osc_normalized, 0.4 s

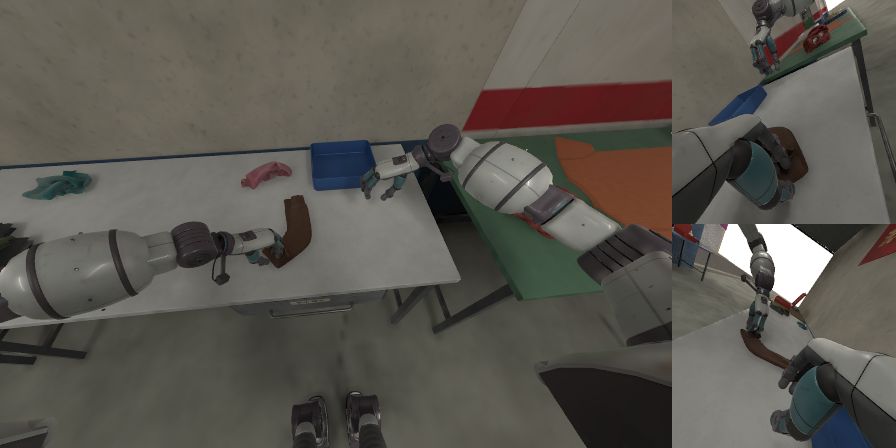R 667 -198 921, 2 25 -97, 10 96 25, 37, tips 22 29 153, 30 86 155, 6 87 154. L 514 171 827, 6 -8 -100, -60 79 -9, 19, tips 21 -38 153, 30 -78 155, 6 -78 155. Base. Head -6 54. Camera 156 -7 1485, 58 -6 -81, -10 -100 0

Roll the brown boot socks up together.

[0.000, 0.000, 0.000, 0.000, 0.000, 0.000, 0.38, 0.000, 0.000, 0.000, 0.000, 0.000, 0.000, 0.000, 0.000, 0.000, 0.008, -0.012, 0.004, 0.000, 0.000, 0.000, 0.93, 0.001, -0.027, 0.000, 0.000, 0.039, 0.000, 0.000, 0.034, 0.000, 0.000, 0.000, 0.000, 0.000, 0.000]
